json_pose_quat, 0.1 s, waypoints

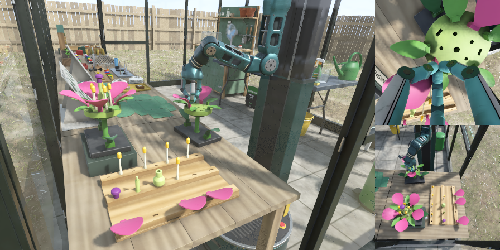R 346 -147 191, 0 0 -100, -52 86 0, 2, tips 0 -8 153, 9 5 153, -8 5 153. Base. Camera 922 647 509, -53 -74 -41, -83 56 4
{"arm": {"position": [0.346, -0.147, 0.191], "rotation": [0.001, -0.268, 0.963, 0.001], "gripper": 0.002, "thumb": [0.000, -0.008, 0.153], "index": [0.009, 0.005, 0.153], "middle": [-0.008, 0.005, 0.153]}, "base": [0.000, 0.000, 0.000]}

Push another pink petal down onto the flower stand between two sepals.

{"arm": {"position": [0.346, -0.147, 0.180], "gripper": 0.000, "thumb": [0.000, -0.004, 0.153], "index": [0.004, 0.002, 0.153], "middle": [-0.004, 0.002, 0.153]}}
